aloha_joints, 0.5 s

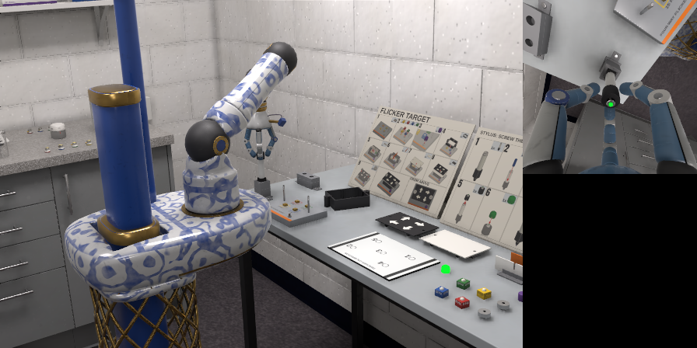R joints -12 57 59 83 -50 69 -100, 434 386 153, 0 -1 -100, -100 4 0, 34, tips 0 -25 146, 22 12 147, -22 12 147. Torso joints 572. Base. Camera -596 -1386 712, 48 83 -29, 86 -52 -5
[-0.208, 0.996, 1.027, 1.442, -0.877, 1.208, -1.749, 0.24, 0.000, -0.025, 0.146, 0.022, 0.012, 0.147, -0.022, 0.012, 0.147, 0.572, 0.000, 0.000, 0.000]

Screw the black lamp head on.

[-0.152, 1.089, 1.180, 1.443, -1.021, 1.299, -2.647, 0.15, 0.000, -0.019, 0.146, 0.016, 0.009, 0.147, -0.015, 0.009, 0.147, 0.571, 0.000, 0.000, 0.000]
